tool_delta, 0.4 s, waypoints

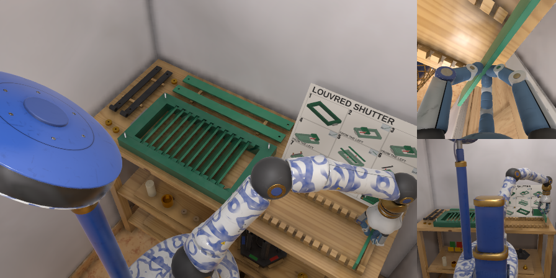R 440 1121 539, 0 100 1, 84 0 -55, 1, tips 0 -13 145, 3 4 145, -6 4 144. Base. Camera 1220, -2 78 63, 100 3 0

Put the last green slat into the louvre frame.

R507427471517501501534t500529480i468479464m532481468 B500500500
